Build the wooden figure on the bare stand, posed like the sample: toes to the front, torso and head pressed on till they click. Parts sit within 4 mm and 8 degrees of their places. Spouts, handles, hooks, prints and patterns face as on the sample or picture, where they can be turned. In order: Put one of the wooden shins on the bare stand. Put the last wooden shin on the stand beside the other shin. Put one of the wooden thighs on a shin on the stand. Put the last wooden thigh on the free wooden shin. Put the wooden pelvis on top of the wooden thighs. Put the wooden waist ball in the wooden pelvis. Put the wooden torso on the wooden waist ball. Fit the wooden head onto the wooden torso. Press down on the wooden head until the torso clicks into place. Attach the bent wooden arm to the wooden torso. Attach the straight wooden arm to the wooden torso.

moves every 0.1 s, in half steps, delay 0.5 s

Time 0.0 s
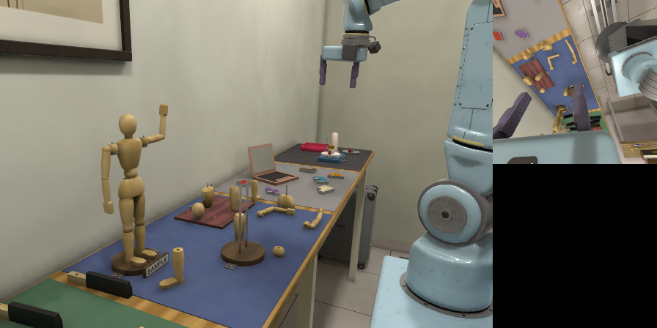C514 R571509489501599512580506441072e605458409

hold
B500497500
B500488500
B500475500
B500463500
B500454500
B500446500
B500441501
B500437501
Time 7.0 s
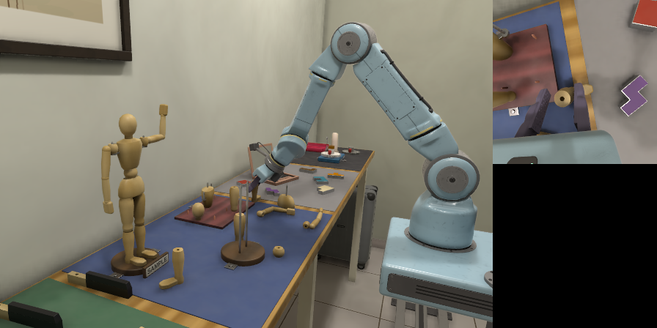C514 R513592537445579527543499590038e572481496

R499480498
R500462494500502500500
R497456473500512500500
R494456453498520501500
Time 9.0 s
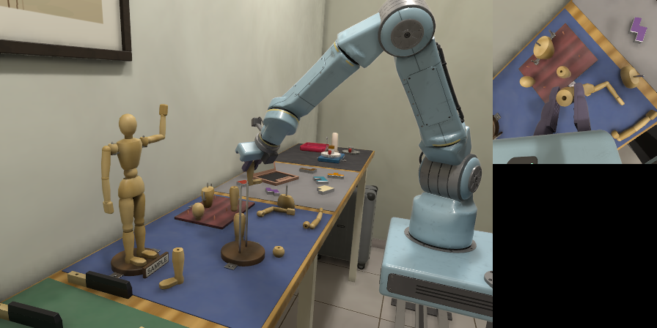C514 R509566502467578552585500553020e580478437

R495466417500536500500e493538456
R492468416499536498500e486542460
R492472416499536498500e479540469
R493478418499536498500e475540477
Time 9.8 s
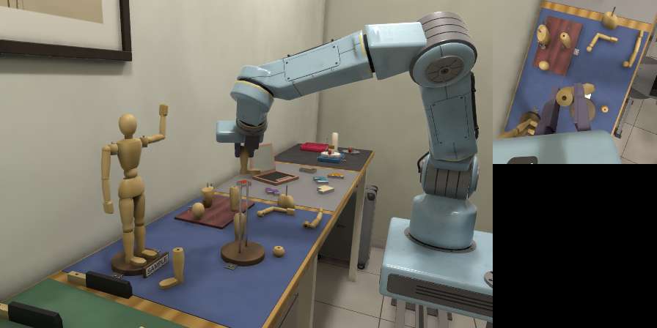C514 R505549468496578562600501506020e583492411

R495502442499524498500
R498504463499516498500
R498504482500510500500
R499502492
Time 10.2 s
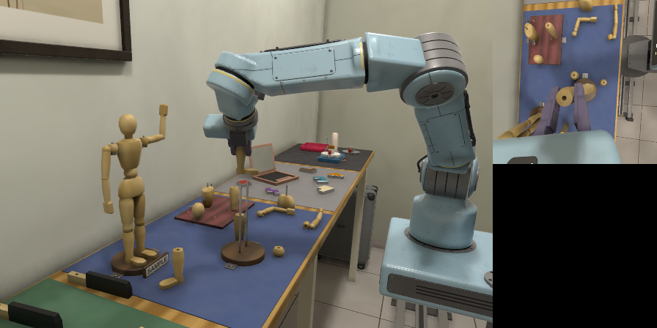C514 R504544447515578561597501475020e577501406

hold
hold
R501500504
R506500517498498501500
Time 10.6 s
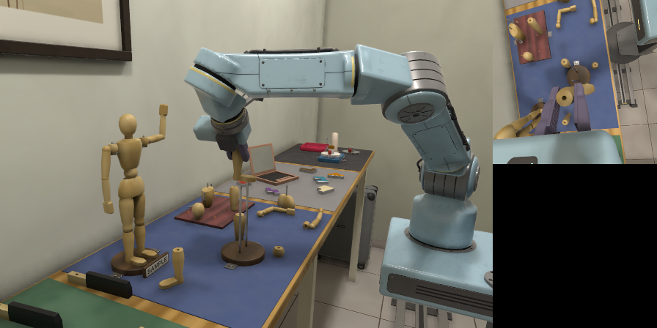C514 R502544434525578557591501458020e571507406

R510500530
R511506532
R506514523e508500493
R502516512e506508492
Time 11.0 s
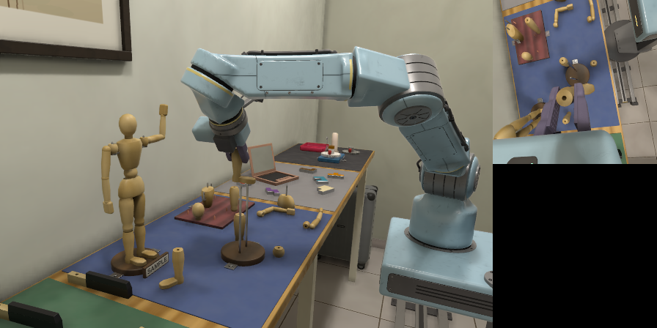C514 R502544432526578556590501456020e570508406

R501516504
R500516500500498500500
R499514498
R499508498
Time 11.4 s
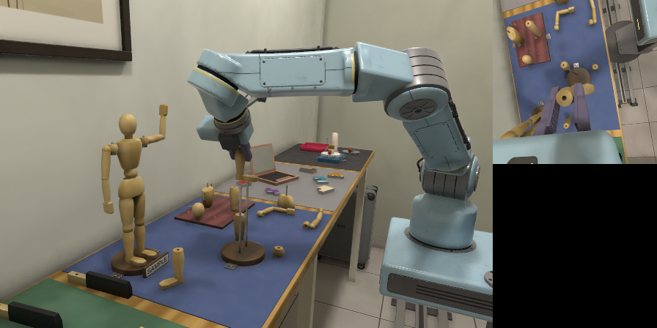C514 R504545438526579556590501457020e572505406

hold
hold
hold
R500520500
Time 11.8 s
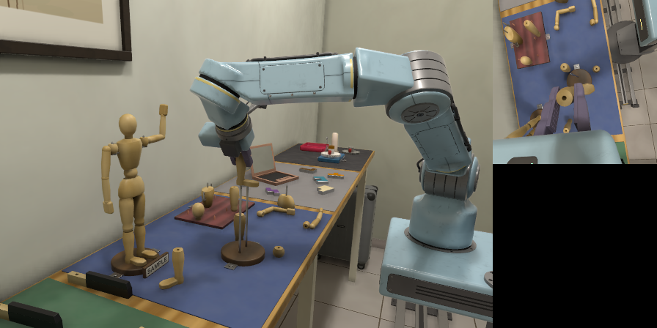C514 R504548439525579556591501458020e573507405

R500542500
R500554500
R500556500e498528482
R500560500e495532480
R500562500e494532483
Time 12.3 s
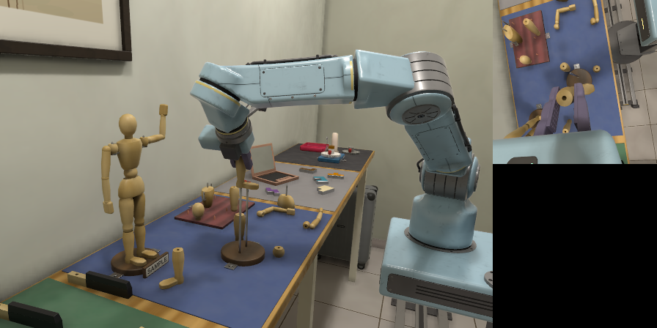C514 R504549439525579556591501458020e573507405

R500560500e495530485
R500560500e495532485
R500560500
R500558500
